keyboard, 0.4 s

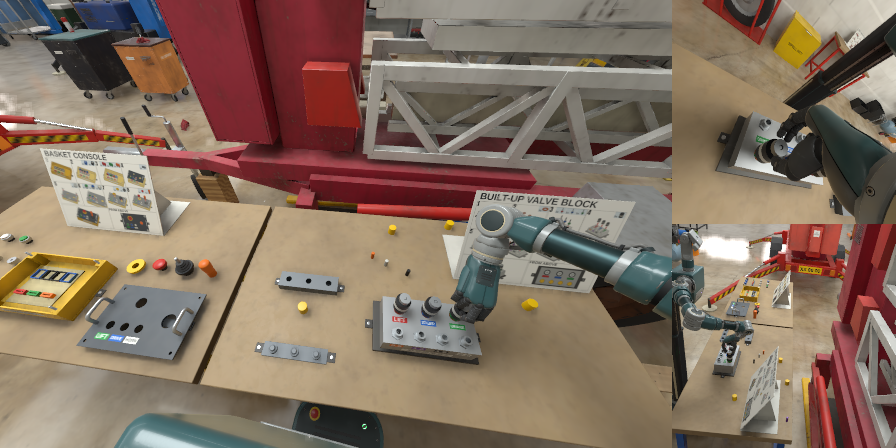R 320 550 210, -2 100 1, -33 0 -94, 30, tips 15 24 124, 24 69 125, 6 69 125, -10 40 64, -22 39 58. Base. Camera 697, 0 76 65, 100 0 0

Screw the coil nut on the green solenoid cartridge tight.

> w1 q28 x8 index 0 -9 0 middle 0 -7 0
